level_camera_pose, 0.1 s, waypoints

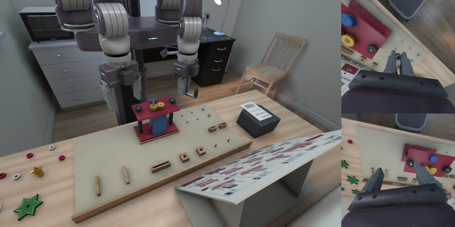R -130 302 407, 0 100 0, 70 0 72, 84. L 69 337 541, 1 100 0, 59 0 81, 16. Base. Camera 497, 3 65 76, 100 -5 0
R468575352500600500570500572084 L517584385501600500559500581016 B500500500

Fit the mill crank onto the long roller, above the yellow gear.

R455583342500600500565500576083 L505577373501600500576499565000
